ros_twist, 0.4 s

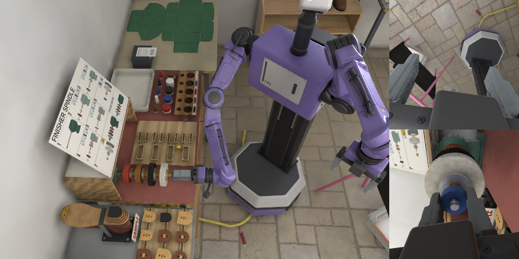R 639 -130 97, 65 -76 0, -13 -11 -99, 35. L 423 413 492, 0 0 -100, 0 -100 0, 94. Camera 1018 396 1347, -40 -42 -82, -68 73 -4

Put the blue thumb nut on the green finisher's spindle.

right_twist: {linear: {x: 0.000, y: 0.000, z: 0.000}, angular: {x: 1.33, y: -1.54, z: -0.01}}
right_gripper: {position: 0.028}
left_twist: {linear: {x: 0.000, y: 0.000, z: 0.000}, angular: {x: 0.00, y: 0.00, z: 0.00}}
left_gripper: {position: 0.094}
